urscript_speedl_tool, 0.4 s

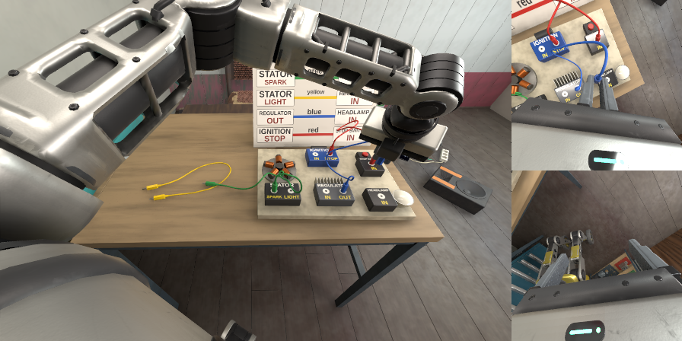R 422 150 -38, 0 100 0, 88 0 -48, 110. L 275 298 334, 28 88 38, 80 1 -60, 12. Base. Head 29 46. Camera 474, 0 72 70, 100 0 0

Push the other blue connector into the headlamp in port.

speedl(in_tool([0.000, 0.000, 0.000, 0.00, 0.00, 0.00]), a=5) # right
rq_move(0) # right
speedl(in_tool([-0.066, 0.101, 0.133, 0.15, 0.38, -0.23]), a=5) # left
rq_move(254) # left
set_base([0.000, 0.000, 0.000])
set_head([0.00, 0.00])
